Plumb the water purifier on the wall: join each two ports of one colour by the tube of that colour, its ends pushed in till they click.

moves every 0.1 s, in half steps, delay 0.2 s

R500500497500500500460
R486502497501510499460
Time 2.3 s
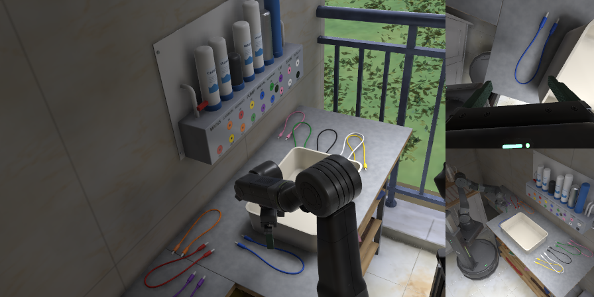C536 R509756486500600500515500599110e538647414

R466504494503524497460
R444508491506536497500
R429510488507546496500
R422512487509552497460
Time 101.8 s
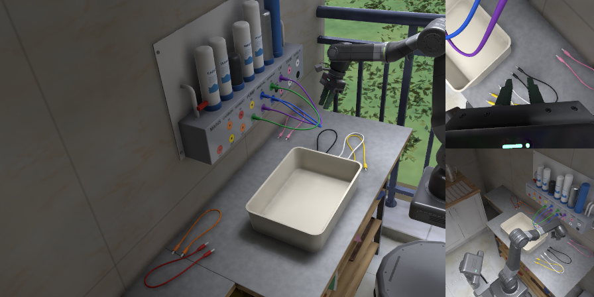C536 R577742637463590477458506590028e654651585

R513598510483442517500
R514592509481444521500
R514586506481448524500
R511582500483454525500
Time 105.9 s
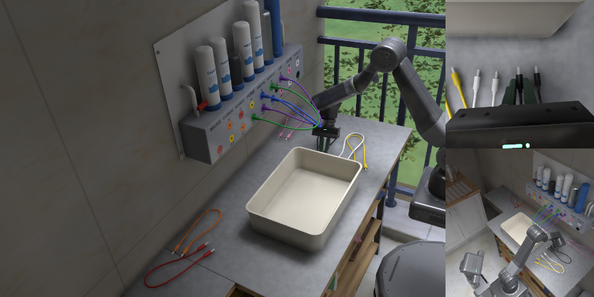C536 R576789627481591462411500545012e629668601

R524372482496490496500
R530372479501486493500
R531372478504484490500
R529376475507486490500
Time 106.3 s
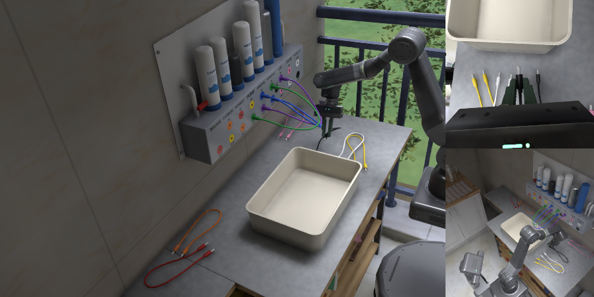C536 R579763625484590459409503541012e641658592

R520378475510492493500
R502382476511504497500
R480392480510518502500
R462404484510530507500
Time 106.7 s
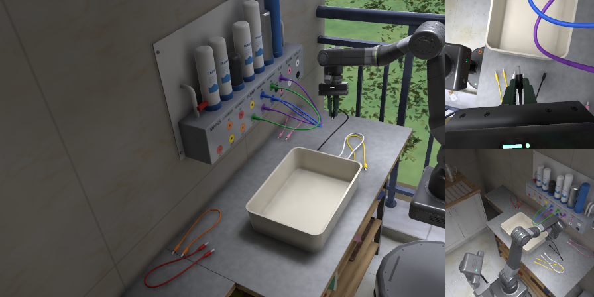C536 R585731619494593464406506533012e655649578

R449416488510540513500
R445424490507546516500
R444432491504548516500
R446442494504552513500
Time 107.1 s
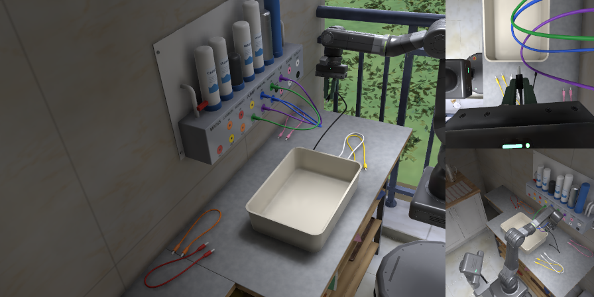C536 R576711616480595475417498556012e660647572

R449452497503554509500
R456462501499556507500
R460476505497558506500
R466486508496558504500
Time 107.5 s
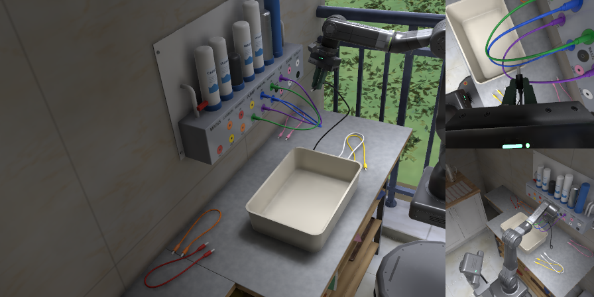C536 R564699615466593488446491583012e661647570

R472494511493560501500
R479502515493562501500
R483510517493562501500
R488518520494562503500
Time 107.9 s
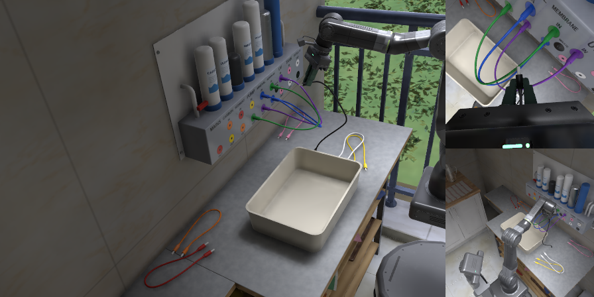C536 R556696617461592501489494599012e659647569

R490526524496562501500
R484530530497556503500
R474536534497548503500
R464536538499534504500
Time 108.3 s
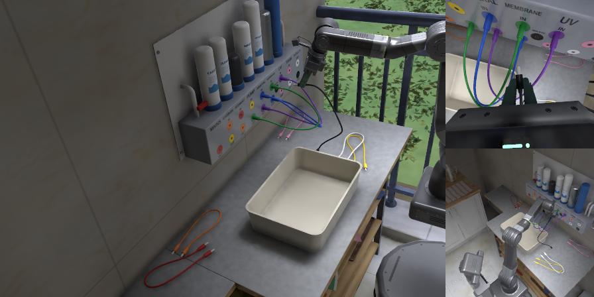C536 R553701622464592515535498594012e655648570

R459532538500520503500
R463526531
R473518521500502500500
R487508510
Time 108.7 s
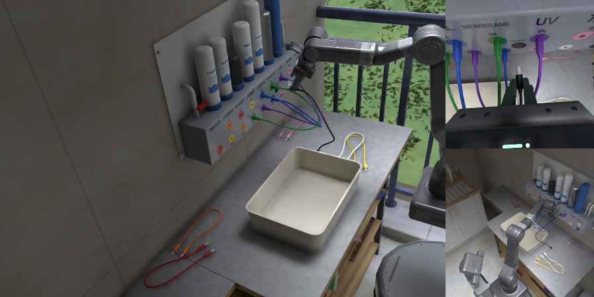C536 R545709631466592522555500584012e644652574

hold
R503498500
hold
R500498500
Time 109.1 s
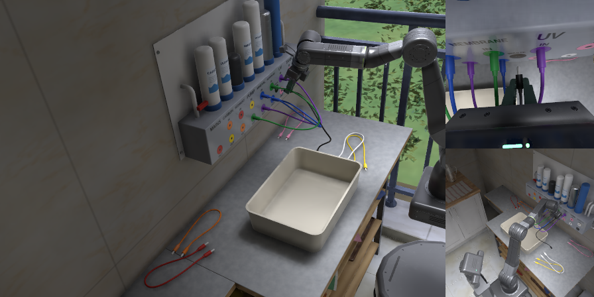C536 R542711633466592522555500583012e642653575

R490498507500502500500
R483496514
R483498514499502499500
R487498510
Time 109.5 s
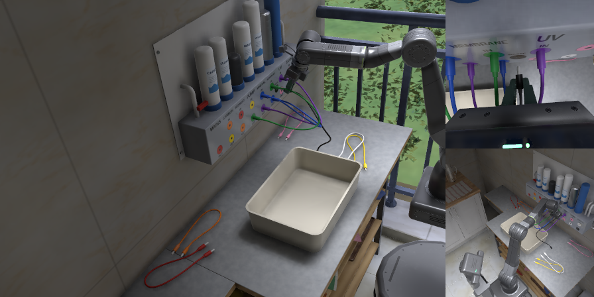C536 R540711634467592522556500583012e639654576

R490498507501500501500
R493498507
R491498508
R490498510
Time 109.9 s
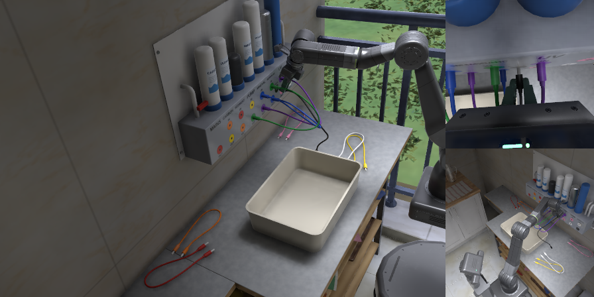C536 R537711636467592522556500583012e636656577

R491498508
hold
hold
hold
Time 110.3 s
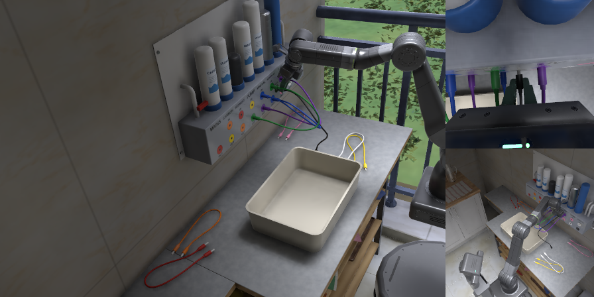C536 R536711637468592522556500583012e635657578

R489498511504500504500
R480498517
R474498520504502507500
R470498524506502511500
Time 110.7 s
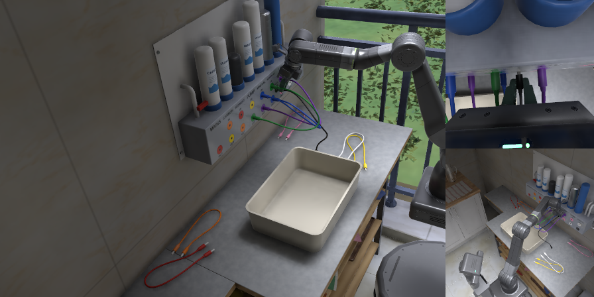C536 R535711637468592522556500583012e633658578

R470498524
hold
hold
R479496518
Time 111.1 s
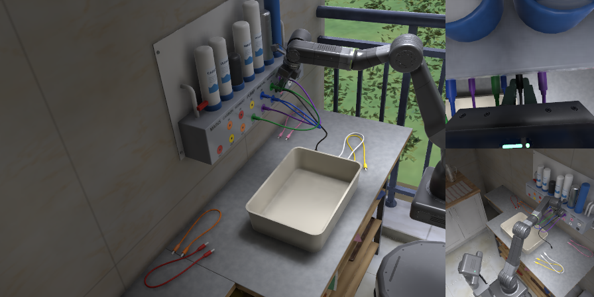C536 R534711638467592522556500583012e632659579

R491498508504500504500
R504498499501500501500
R509498497500500500500
R509498497
hold
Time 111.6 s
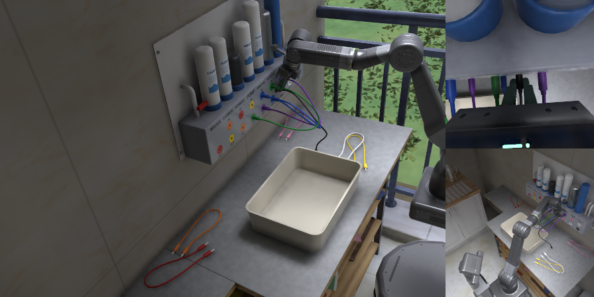C536 R534711638467592522556500583012e634657578

hold
R506498500500500500516
R503498500
R503498500
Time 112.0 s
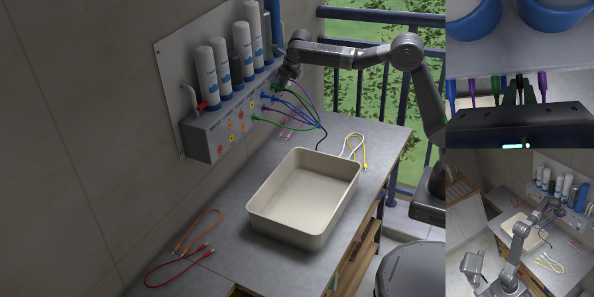C536 R534711638467592522556500583012e634657578

hold
hold
hold
hold
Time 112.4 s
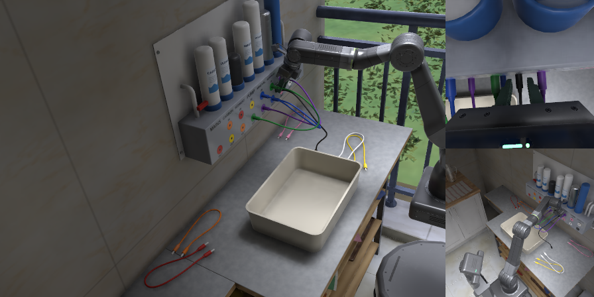C536 R534711638467592522556500583028e634657578

R514466494500502500500
R530434490501504499500
R555416496501510496500
R575422511500522492500
R590464535497536489500
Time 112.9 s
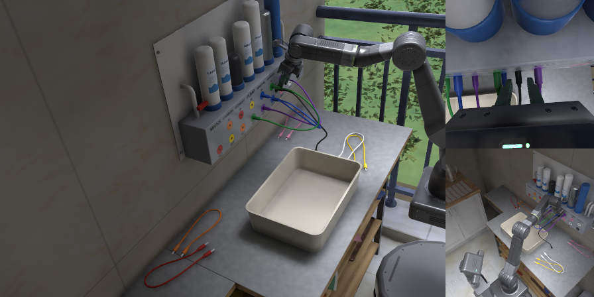C536 R537704637467592523557500582028e636656577

R597514553493548487500
R587558552482550490500
R572586539472546497500
R554604523463540502500
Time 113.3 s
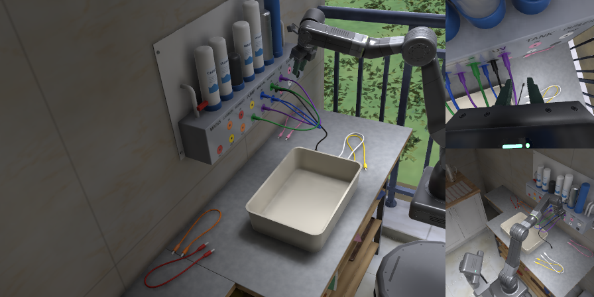C536 R558698645483595526579497561028e644653579

R538612510458534505500
R525616500453532507500
R518616496452532505500
R517616495452532505500
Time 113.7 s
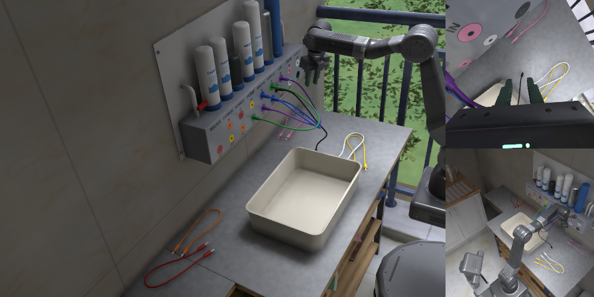C536 R568722649486599502593513534028e644655587

R516616493453532504500
R516614490453532501500
R513612487452530497500
R510606482453524492500
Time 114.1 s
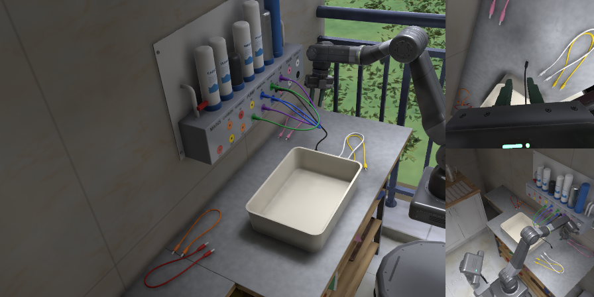C536 R572748648479593470597523503028e639662600

R506598477459516493500
R500582475470508495500
R496564473483504497500
R496546473493502499500
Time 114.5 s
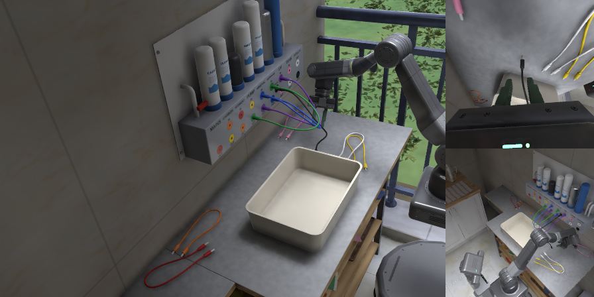C536 R573769645476581447597517482028e633671611

R496532479
R497516489
R500504494500500500500
R501498499
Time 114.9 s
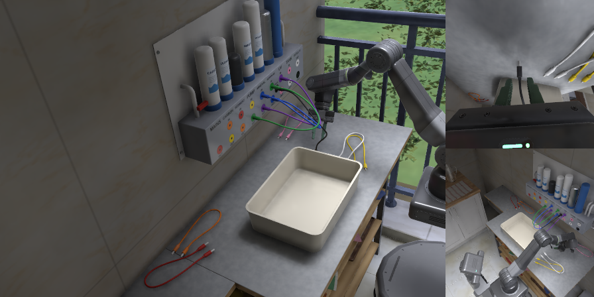C536 R572781640476577441597514478028e628677615

hold
hold
hold
R497508489513504496500
R492518480526506489500
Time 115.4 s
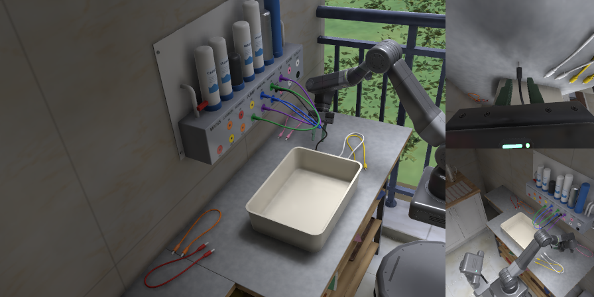C536 R572781640476577441597514478028e628677615

R489520474530506485500
R492522477528506486500
R493528479517504492500
R495532483506502497500
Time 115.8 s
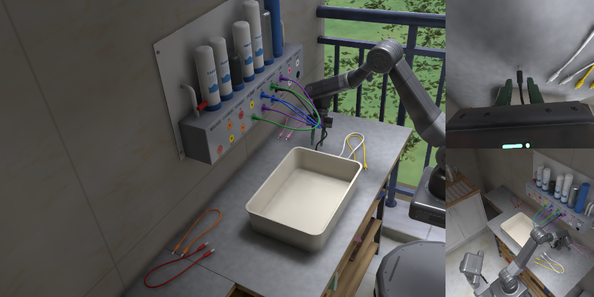C536 R570786635482589458597509476028e626672605

R494526489
R497516491
R500508494
R501504496
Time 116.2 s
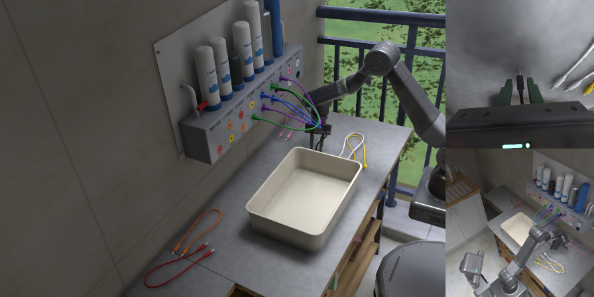C536 R568792632482590461597508475028e623674605

hold
hold
hold
R501498499500500500472
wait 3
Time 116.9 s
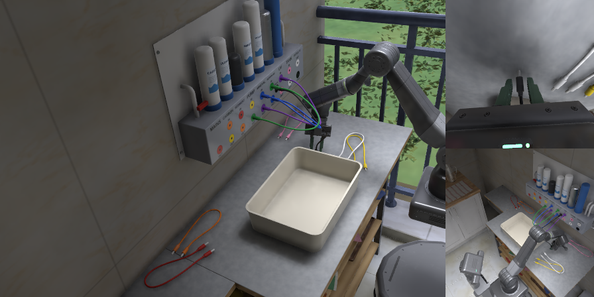C536 R568792632482590461597508475028e623674605

hold
hold
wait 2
R500470500501498501500
R500438503501496504500
